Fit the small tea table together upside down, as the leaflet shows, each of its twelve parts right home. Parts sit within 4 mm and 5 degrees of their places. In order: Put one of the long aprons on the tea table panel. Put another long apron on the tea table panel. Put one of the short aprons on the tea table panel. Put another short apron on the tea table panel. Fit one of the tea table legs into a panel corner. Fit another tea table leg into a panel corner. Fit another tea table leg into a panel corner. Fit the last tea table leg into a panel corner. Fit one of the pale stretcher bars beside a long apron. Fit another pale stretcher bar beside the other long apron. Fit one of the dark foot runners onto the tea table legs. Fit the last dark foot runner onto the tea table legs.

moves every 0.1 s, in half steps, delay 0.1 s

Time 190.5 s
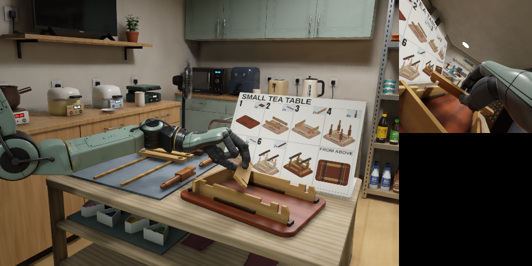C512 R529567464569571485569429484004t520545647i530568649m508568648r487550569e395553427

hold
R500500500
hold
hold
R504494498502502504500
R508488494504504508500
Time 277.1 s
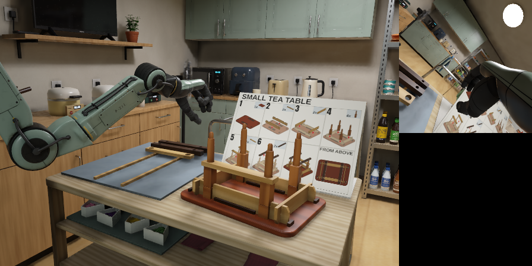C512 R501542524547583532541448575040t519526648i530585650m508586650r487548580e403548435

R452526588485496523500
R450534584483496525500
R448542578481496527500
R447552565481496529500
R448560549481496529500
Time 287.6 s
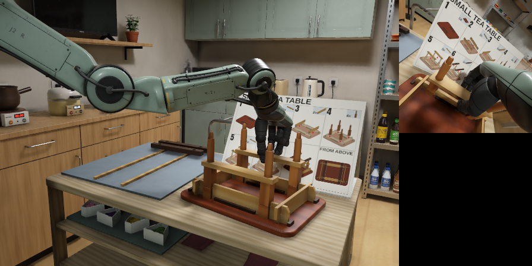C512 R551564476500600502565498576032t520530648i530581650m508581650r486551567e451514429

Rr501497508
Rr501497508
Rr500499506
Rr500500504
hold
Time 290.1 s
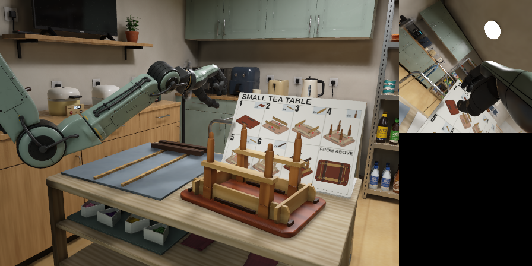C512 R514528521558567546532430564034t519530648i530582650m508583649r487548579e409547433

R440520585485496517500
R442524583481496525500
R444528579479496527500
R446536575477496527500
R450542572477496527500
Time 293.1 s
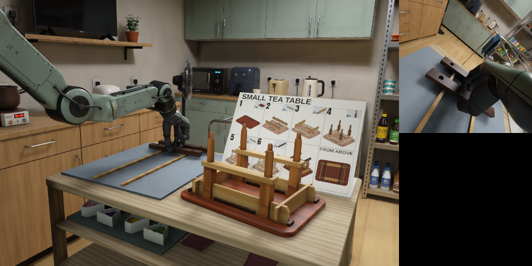C512 R476584563500600500548500588034t519530648i530582650m508583649r487548579e413529467

hold
R500500500
Rt500501500i500499500
Rt500504500i500495500m500496500
Rt500508500m500492500
Rt500504500i500495500m500494500
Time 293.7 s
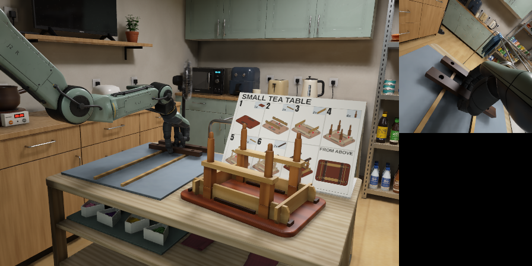C512 R476584563500600500548500588026t520534648i530579650m508579649r487548579e413529467

Rt500503500i500495500m500496500
Rt500501500i500499500m500499500
Rt501508498i500498499m500497499r500500498
Rt501514496i499496498m499495498r500500496
Rt501515496i499494498m499494497
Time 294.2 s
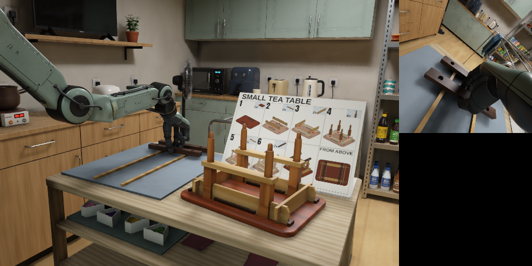C512 R476584563500600500548500588023t520535648i531577650m508577650r487548578e413529467

R500496500t501514496i499493498m500492497r500500496
R500490500r500500497
R500478500r500500497
R500468500r500501497
R500468500
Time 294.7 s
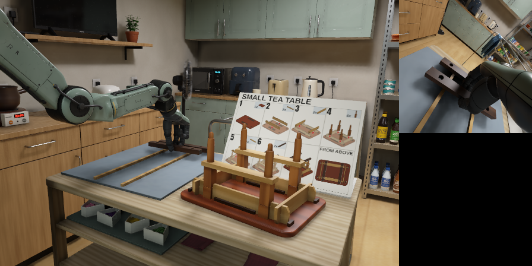C512 R476581563500600500548500588021t520536648i531576650m509577649r487549573e413529467

R500474500r500501497
R500486500500500500500
Rr500501497
hold
hold
R502494494502504498500r500501499
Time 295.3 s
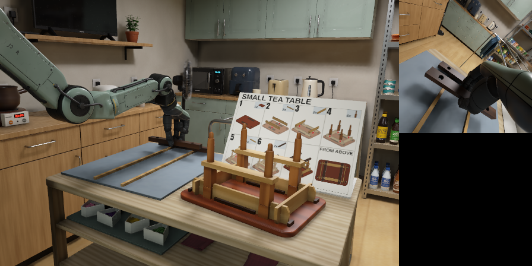C512 R476577563500600500548500588021t520536648i531576650m509577649r487550568e413528467

R507486488506508496500
R511476477510514492500
R516468467514520491500
R520462459519526489500
R524458455521528487500
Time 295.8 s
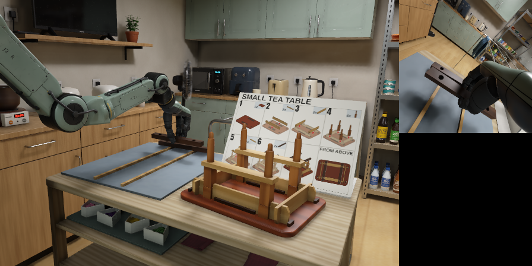C512 R479572559506600508557490582021t520536648i531576650m509577649r486551567e410534461

R527460449519528487500
R531462443519528487500
R535462438519528487500
R539464432519528487500
R542464428519528487500
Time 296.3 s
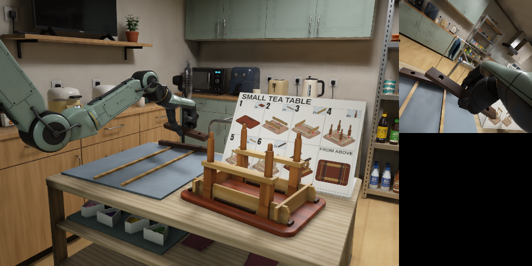C512 R488560545521595524574468560021t520536648i531576650m509577649r486551567e403544449

R544464426519528487500
R546466424519528487500
R548468420519526487500
R550466416517526487500
R552468414517526489500
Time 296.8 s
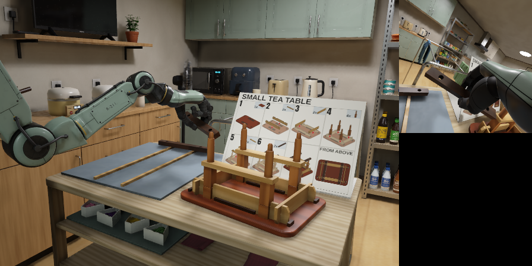C512 R502550525539586533581451531021t520536648i531576650m509577649r486551567e398549438

R552468414514526491500
R552470414510526494500
R554468415506526502500
R556468415502526510500
R558468417499526516500
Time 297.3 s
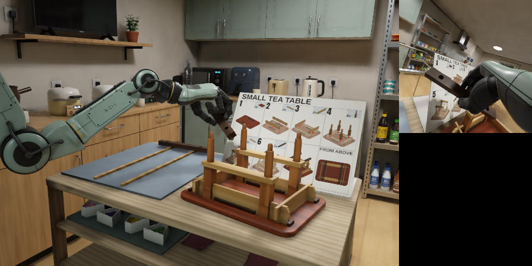C512 R519540498551580531584445503021t520536648i531576650m509577649r486551567e402549432

R558470417497526520500
R558472419497526522500
R556476421497528524500
R552480424495528524500
R549482430495528524500
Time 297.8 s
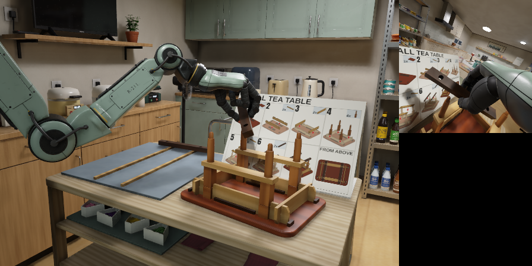C512 R533534478542589519591461484021t520536648i531576650m509577649r486551567e417543434

R547484434495528524500
R545486436495528524500
R543492442497528524500
R539498448497530524500
R534504454495528524500
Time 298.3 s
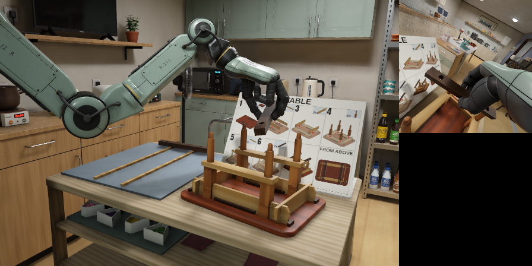C512 R546531459524597507590481460021t520536648i531576650m509577649r486551567e436528437

R530510459495528522500
R528514465497526520500
R524516469497522518500
R515516479497514512500
R507518488498508506500
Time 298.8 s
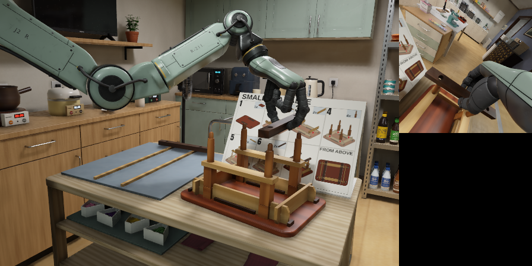C512 R554535448503600500579498439021t520536648i531576650m509577649r486551567e450512438

R502514496
R500508500500502500500
R500504500500500500500
hold
hold
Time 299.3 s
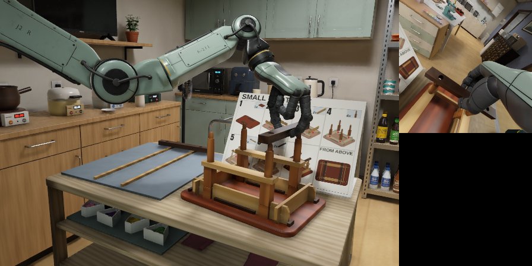C512 R555538446500600500577499436021t520536648i531576650m509577649r486551567e451510437

hold
R498502502
R498506502
R500512500
R500516500
